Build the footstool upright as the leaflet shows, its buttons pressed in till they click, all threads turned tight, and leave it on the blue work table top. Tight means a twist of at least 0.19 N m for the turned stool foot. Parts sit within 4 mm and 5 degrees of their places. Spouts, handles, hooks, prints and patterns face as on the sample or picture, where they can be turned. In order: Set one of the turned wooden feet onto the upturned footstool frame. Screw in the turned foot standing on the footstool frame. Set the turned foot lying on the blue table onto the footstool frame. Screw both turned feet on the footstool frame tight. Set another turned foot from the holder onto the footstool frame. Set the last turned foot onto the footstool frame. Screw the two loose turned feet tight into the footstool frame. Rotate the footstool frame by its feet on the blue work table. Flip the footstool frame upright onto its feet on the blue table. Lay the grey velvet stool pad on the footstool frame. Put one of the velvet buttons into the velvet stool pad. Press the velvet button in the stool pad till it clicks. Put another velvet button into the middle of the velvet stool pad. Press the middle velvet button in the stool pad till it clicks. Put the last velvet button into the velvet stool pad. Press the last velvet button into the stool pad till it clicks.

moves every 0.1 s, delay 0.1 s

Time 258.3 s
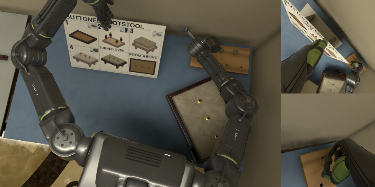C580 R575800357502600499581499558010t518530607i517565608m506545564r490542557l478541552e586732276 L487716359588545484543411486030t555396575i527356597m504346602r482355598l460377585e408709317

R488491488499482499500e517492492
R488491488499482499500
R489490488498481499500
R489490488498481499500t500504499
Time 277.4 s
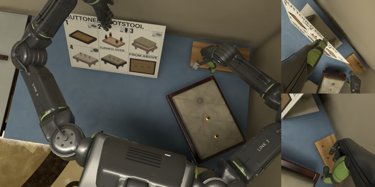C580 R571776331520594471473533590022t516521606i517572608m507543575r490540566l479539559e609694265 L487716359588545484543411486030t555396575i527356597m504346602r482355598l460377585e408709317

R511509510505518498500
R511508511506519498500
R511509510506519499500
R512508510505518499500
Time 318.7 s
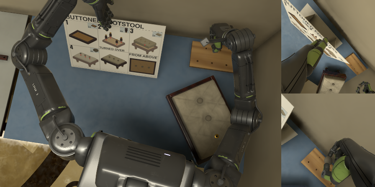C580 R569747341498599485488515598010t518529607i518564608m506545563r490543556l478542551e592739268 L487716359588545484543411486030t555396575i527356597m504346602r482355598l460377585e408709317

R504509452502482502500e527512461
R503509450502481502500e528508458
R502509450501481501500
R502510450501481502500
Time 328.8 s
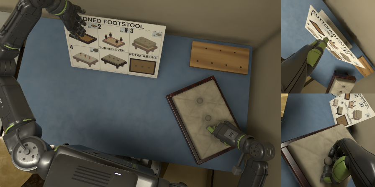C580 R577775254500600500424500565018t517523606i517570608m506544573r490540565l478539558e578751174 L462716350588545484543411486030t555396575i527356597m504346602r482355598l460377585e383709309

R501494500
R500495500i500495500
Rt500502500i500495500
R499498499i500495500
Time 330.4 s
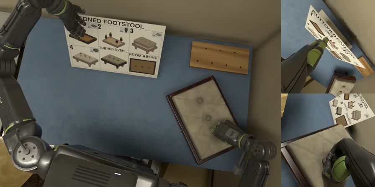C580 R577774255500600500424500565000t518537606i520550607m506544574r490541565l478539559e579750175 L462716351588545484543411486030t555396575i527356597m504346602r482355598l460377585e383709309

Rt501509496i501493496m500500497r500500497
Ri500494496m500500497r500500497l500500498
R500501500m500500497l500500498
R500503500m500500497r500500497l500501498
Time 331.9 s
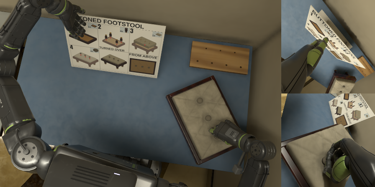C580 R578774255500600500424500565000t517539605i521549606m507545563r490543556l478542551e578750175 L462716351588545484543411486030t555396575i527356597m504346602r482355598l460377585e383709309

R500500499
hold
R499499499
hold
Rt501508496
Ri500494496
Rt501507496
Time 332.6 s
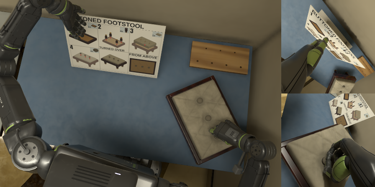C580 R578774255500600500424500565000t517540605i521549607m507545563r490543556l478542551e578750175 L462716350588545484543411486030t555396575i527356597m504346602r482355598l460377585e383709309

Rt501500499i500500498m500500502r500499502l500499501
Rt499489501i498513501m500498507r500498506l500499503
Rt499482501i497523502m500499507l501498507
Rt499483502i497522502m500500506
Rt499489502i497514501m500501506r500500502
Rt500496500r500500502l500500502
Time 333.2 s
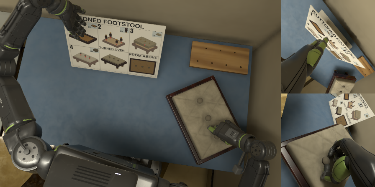C580 R578774255500600500424500565017t516524606i518569608m507543570r490541562l479539557e578750175 L462716350588545484543411486030t555396575i527356597m504346602r482355598l460377585e383709309

Ri499501499r500500502l500500502
R500498499r500500502
R500494499i500499500r500500502
R499488498t500501500i500499500r500500502
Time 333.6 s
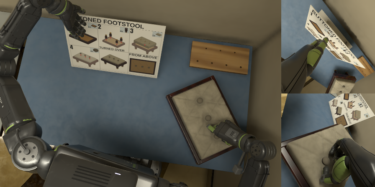C580 R578774255500600500424500565023t516521607i517574607m507544574r490541564l479539559e578750175 L462716351588545484543411486030t555396575i527356597m504346602r482355598l460377585e383709309

R499481498
R498476498t499495501i499506501
R495474497t499489509i498515514
R491472496t500482516i499527517
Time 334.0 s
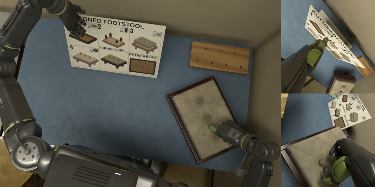C580 R577767255500600501424500565024t516520607i516574608m507544574r490541566l479539560e581748176 L462716350588545484543411486030t555396575i527356597m504346602r482355598l460377585e383709309

R486466494t499473514i500526511
R482460493t500478508e515478498
R480459493t501486501e517474498
R480461494t500495499i500502500e516476503
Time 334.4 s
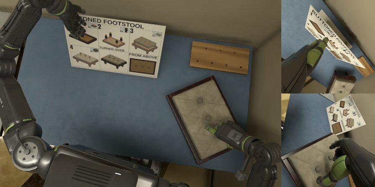C580 R572753253500600501424500565066t515493624i515604624m507544574r490541566l479539560e585743176 L462716351588545484543411486030t555396575i527356597m504346602r482355598l460377585e383709309

R483469495
R488478497499500500500
R494489498t499499500
R498496499
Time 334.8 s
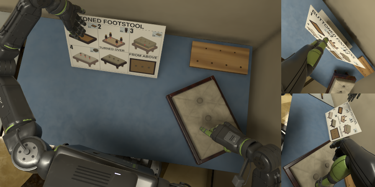C580 R565740251500600500424500565072t516488623i515606623m507544574r490541566l479539560e591734178 L462716350588545484543411486030t555396575i527356597m504346602r482355598l460377585e383709309

hold
hold
hold
hold
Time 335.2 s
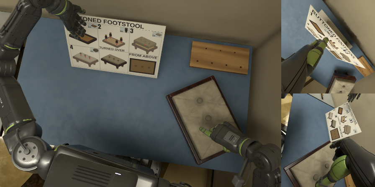C580 R565739251500600500424500565073t515487623i515606624m507544574r490541566l479539560e591734178 L462716350588545484543411486030t555396575i527356597m504346602r482355598l460377585e383709309

hold
hold
hold
hold
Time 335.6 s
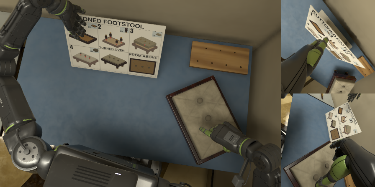C580 R565739251500600500424500565073t515487623i515606624m507544574r490541566l479539560e591734178 L462716351588545484543411486030t555396575i527356597m504346602r482355598l460377585e383709309

hold
hold
hold
hold
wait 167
done
